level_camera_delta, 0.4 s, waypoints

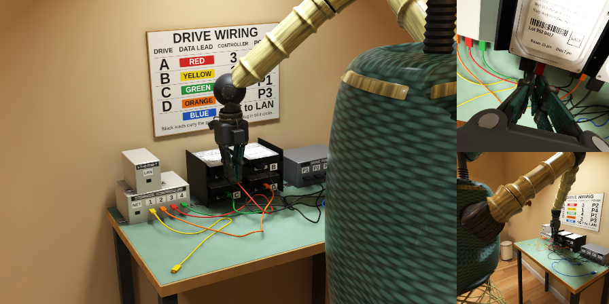R -4 508 1413, 1 100 -2, 90 0 43, 7. Base. Camera 619, -1 30 95, 100 3 0

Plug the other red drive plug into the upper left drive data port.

R502500497501500501512 B500500500
